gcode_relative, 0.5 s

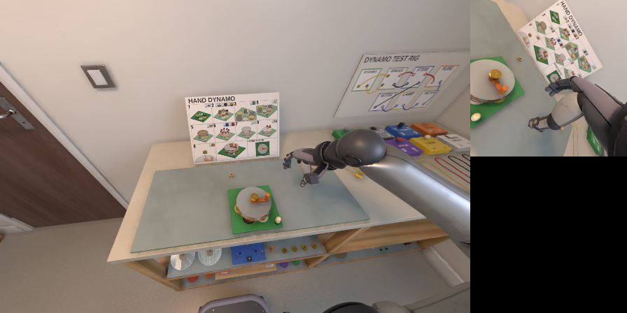R 408 -230 184, 0 1 -100, 97 23 0, 60, tips 13 3 104, 20 76 106, 6 76 105, -8 34 55. Base. Camera 132 -14 545, 72 -9 -69, -13 -99 0

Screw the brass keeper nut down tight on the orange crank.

G91 G1 X0.2 Y-0.6 Z-0.3
